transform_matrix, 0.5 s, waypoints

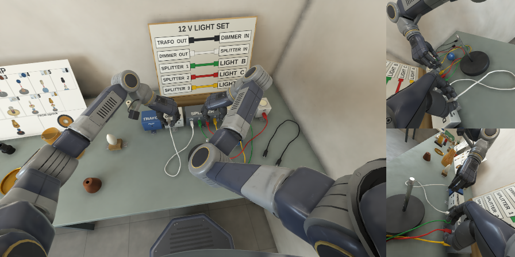R 510 -151 119, -1 1 -100, 32 95 0, 24, tips 15 27 124, 24 66 125, 6 67 125, -10 40 66, -21 39 59. L 521 28 111, 0 0 -100, 9 100 0, 6, tips 15 -34 125, 23 -54 125, 7 -56 126, -10 -42 56, -22 -42 51. Base. Camera 104 -10 689, 54 -8 -84, -14 -99 0
right matrix: -0.948 0.317 -0.010 0.510 0.317 0.948 0.008 -0.151 0.012 0.004 -1.000 0.119; gripper: 0.024; thumb: 0.015 0.027 0.124; index: 0.024 0.066 0.125; middle: 0.006 0.067 0.125; ring: -0.010 0.040 0.066; little: -0.021 0.039 0.059
left matrix: -0.996 0.086 0.001 0.521 0.086 0.996 0.002 0.028 -0.001 0.003 -1.000 0.111; gripper: 0.006; thumb: 0.015 -0.034 0.125; index: 0.023 -0.054 0.125; middle: 0.007 -0.056 0.126; ring: -0.010 -0.042 0.056; little: -0.022 -0.042 0.051
base: 0.000 0.000 0.000

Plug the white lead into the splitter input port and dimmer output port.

right matrix: -0.787 0.617 -0.007 0.480 0.617 0.787 0.001 -0.236 0.006 -0.003 -1.000 0.115; gripper: 0.028; thumb: 0.015 0.026 0.124; index: 0.024 0.068 0.125; middle: 0.006 0.069 0.125
left matrix: -0.998 0.070 0.000 0.518 0.070 0.998 0.002 -0.013 0.000 0.002 -1.000 0.046; gripper: 0.000; thumb: 0.016 -0.052 0.118; index: 0.022 -0.047 0.123; middle: 0.005 -0.047 0.122
